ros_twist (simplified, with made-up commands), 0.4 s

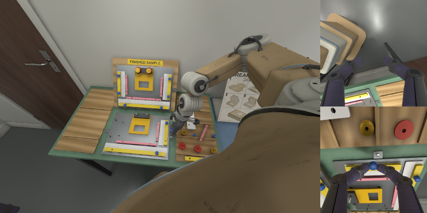R 280 -268 56, 15 14 -98, -68 73 0, 12, tips 0 -16 146, 0 13 147. L 295 301 150, 0 1 -100, 83 55 0, 37, tips 0 27 146, 0 -27 146. Base. Head -36 52. Camera 77 -44 631, 50 -36 -79, -59 -81 0

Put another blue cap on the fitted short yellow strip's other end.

right_twist: {linear: {x: -0.034, y: 0.111, z: 0.000}, angular: {x: 0.00, y: 0.01, z: 0.22}}
right_gripper: {position: 0.000}
right_thumb: {thumb_x: 0.000, thumb_y: 0.000, thumb_z: 0.000}
right_index: {index_x: 0.000, index_y: 0.000, index_z: 0.000}
left_twist: {linear: {x: 0.000, y: 0.001, z: 0.000}, angular: {x: 0.00, y: 0.00, z: 0.00}}
left_gripper: {position: 0.037}
left_thumb: {thumb_x: 0.000, thumb_y: 0.000, thumb_z: 0.000}
left_index: {index_x: 0.000, index_y: 0.000, index_z: 0.000}
cmd_vel: {linear: {x: 0.000, y: 0.000}, angular: {z: 0.000}}
head: {pan: 0.00, tilt: 0.00}
